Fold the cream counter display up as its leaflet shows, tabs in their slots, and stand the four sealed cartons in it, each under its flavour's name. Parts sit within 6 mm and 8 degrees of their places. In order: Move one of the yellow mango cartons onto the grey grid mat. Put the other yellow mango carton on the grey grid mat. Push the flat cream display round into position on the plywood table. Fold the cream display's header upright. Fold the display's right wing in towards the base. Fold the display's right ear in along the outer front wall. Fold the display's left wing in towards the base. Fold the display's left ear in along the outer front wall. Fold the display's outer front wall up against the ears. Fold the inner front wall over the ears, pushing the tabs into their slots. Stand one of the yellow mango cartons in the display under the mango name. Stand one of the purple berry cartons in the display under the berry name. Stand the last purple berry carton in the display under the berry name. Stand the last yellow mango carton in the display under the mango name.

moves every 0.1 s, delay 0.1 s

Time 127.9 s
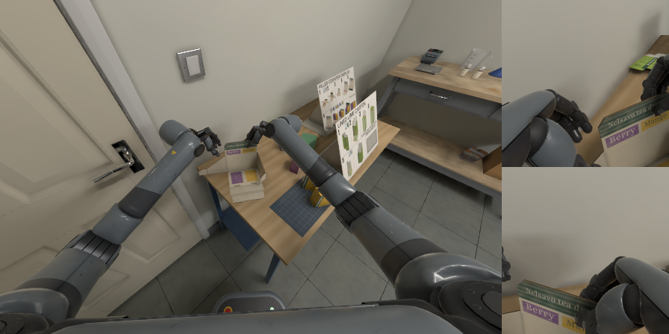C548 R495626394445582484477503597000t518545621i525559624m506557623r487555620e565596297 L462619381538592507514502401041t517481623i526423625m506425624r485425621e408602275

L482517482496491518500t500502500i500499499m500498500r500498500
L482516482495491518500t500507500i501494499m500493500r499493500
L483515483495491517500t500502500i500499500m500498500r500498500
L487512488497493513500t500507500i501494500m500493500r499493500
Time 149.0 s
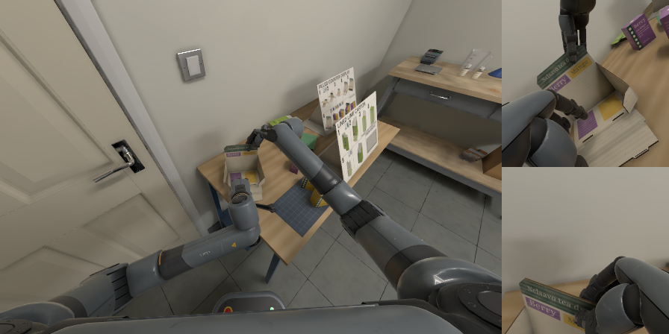C548 R496626388444581484477503597000t518545621i525559624m506557623r487555621e569600293 L492643340495596527514528405068t516511622i529397624m506456574r487460566e418616261

hold
hold
hold
hold
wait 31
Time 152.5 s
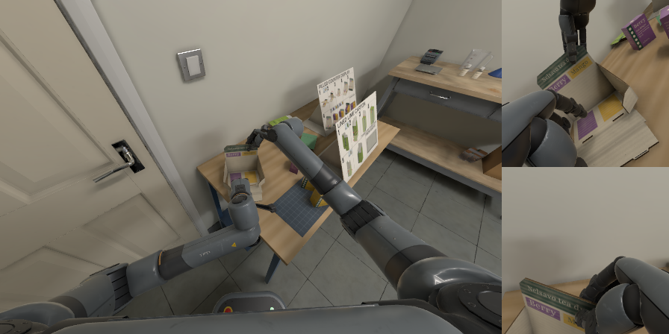C548 R496626388444581484477503597000t518545621i525559624m506557623r487555621e569600293 L492643340495596527514528405071t516513622i529395624m506456574r487460566e418616261

hold
hold
hold
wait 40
R501519496 L500504502501501500500t500496502i499504502
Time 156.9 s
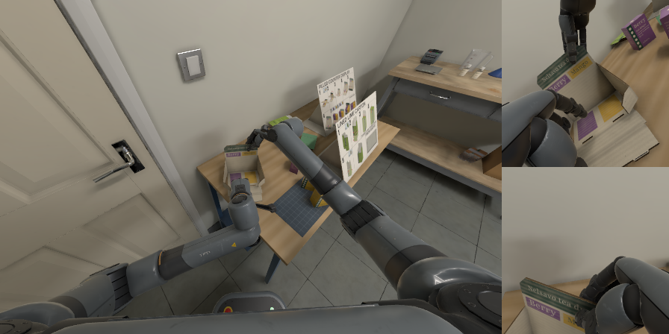C548 R496626388444581484477503597000t518545621i525559624m506557623r487555621e569600293 L492643340495596527514528405071t516513622i529395624m506456574r487460566e418616261

R502519494497500499500 L500506502502501500500t500490502i499508501
R505518493497500501500 L499509501504501500500t500489502i499509501
R508517494496500503500 L499510500505501501500t500489501i499508500
R511517497496500505500 L500512500506500501500t500492500i499510496
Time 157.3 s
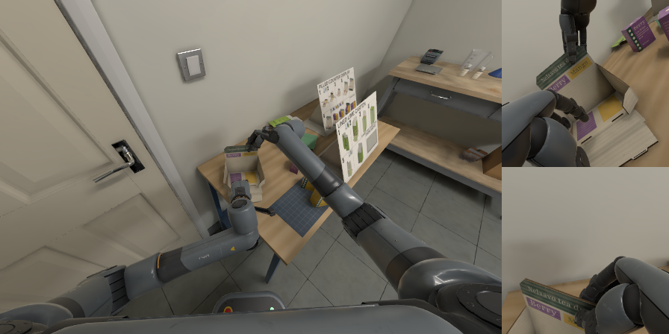C548 R497626386442580484477503597000t519545621i525559624m506557623r487555621e570601292 L491645340496595532513532406058t516504623i528404625m506456575r487460566e418616260

R514516500496500506500 L500512500506500501500i499512490
R516516501496500506500 L501511500505501501500i499513485
R517516500496500507500 L501510501503501501500t500498496i499510488
R517517500496500508500 L501509503501501500500t501493491i500504494
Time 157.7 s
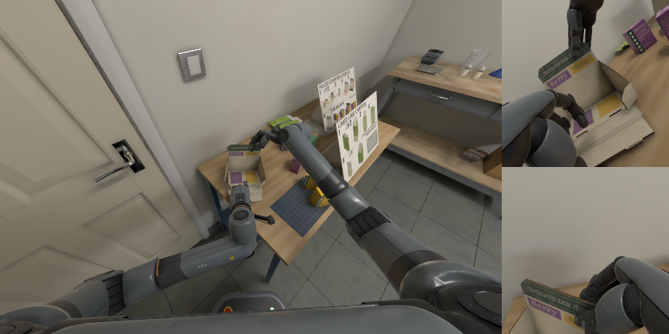C548 R501625387434573483476501597000t519545622i525559624m506557623r487555621e572602290 L491649340495592539511540409042t517497624i527420613m506456575r487460566e416616257

R516517500496500508500 L500508504t501488484i500502498
R514518500495500507500 L500507504500500500500t500490487
R513518500495500507500 L500507503t500494500i500506499
R511518500496500505500 L500507505t500504503i500501500
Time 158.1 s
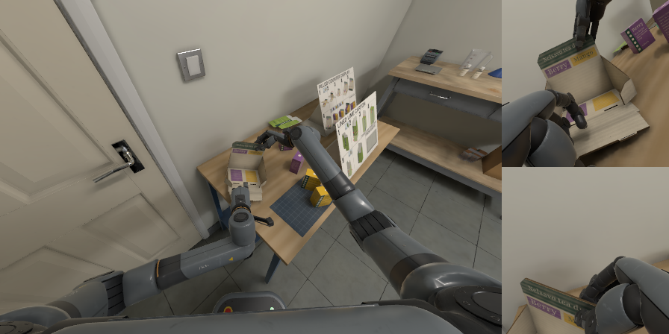C548 R506624387425563481476500597000t519545622i525559624m506557623r487555621e574603288 L491652340495591540511541409028t517485609i527424609m506456575r487460566e416616257

R508518499497500503500 L499505507500500500500t500500499i500501500
R504517499497499501500 L499503510501500500500t500494495i500503499m500500498r500500498
R500517498 L498502512t500501497i500499500m500500501r500500501e500497507
L498502513501500500500t500499497m500500501r500500501e500497508
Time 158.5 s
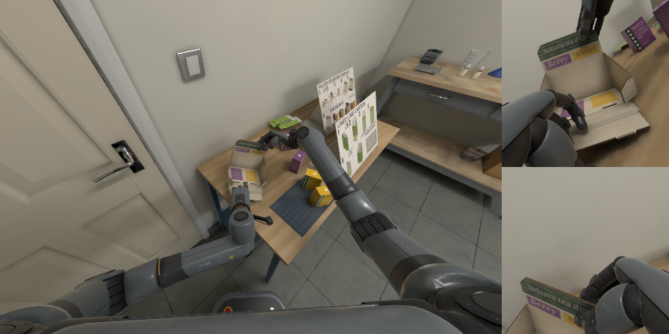C548 R508625388421558481475499597000t519545622i525559624m506557624r487555621e574604287 L491653343495591541511542410024t517482610i526427608m506456574r487460566e416616258

L498501513t500501500i500501500m500500501r500500501
R497517498497500496500 L499501513501500500500t500500499i500499501
R494517498498500493500 L499501512t500498499i500501500
R491516497498500491500 L500502510t500497499
